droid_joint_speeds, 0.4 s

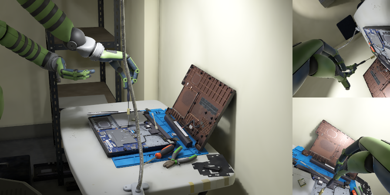R joints 1 13 -9 124 9 -18 -28, 646 -339 193, 36 -3 -93, 93 -3 36, 1, tips 18 33 146, 24 48 142, 6 50 141. L joints -89 83 -66 133 -11 -98 -36, 532 -168 201, 90 -43 0, 43 90 1, 26, tips 15 -20 147, 23 -62 144, 7 -62 144. Torso joints 351. Camera 354 -1687 597, 25 92 -31, 97 -26 0

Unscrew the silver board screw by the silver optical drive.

[0.99, 0.05, 0.93, -0.12, -1.54, 0.19, 1.02, 1.00, 0.000, 0.000, 0.000, 0.000, 0.000, 0.000, 0.000, 0.000, 0.000, 0.00, 0.00, 0.00, 0.00, 0.00, 0.00, 0.00, 0.77, 0.000, 0.000, 0.000, 0.000, 0.000, 0.000, 0.000, 0.000, 0.000, 0.000]
